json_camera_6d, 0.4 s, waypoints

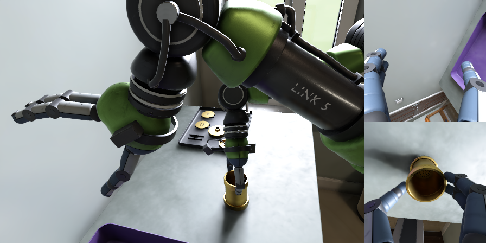R 151 162 685, 12 82 57, 2 -57 82, 59, tips 0 -37 144, 12 39 146, -12 38 146. L -147 42 330, -82 40 41, 55 75 36, 126, tips 0 75 145, 12 -74 147, -12 -74 147. Base. Camera 598, -12 -85 -51
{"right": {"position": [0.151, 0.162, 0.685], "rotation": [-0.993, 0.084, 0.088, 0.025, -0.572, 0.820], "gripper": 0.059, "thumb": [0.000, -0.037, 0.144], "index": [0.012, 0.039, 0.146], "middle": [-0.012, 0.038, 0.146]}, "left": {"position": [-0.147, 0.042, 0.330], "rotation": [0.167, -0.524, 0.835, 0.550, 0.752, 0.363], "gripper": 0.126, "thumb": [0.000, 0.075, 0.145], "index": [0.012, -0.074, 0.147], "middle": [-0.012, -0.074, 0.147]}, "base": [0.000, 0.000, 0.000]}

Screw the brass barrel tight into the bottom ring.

{"right": {"position": [0.154, 0.171, 0.693], "rotation": [-0.649, -0.328, 0.686, 0.742, -0.471, 0.476], "gripper": 0.044, "thumb": [0.000, -0.004, 0.133], "index": [0.012, 0.008, 0.140], "middle": [-0.012, 0.009, 0.139]}, "left": {"position": [-0.148, 0.042, 0.331], "rotation": [0.167, -0.523, 0.836, 0.551, 0.752, 0.361], "gripper": 0.126, "thumb": [0.000, 0.075, 0.145], "index": [0.012, -0.074, 0.147], "middle": [-0.012, -0.074, 0.147]}, "base": [0.000, 0.000, 0.000]}
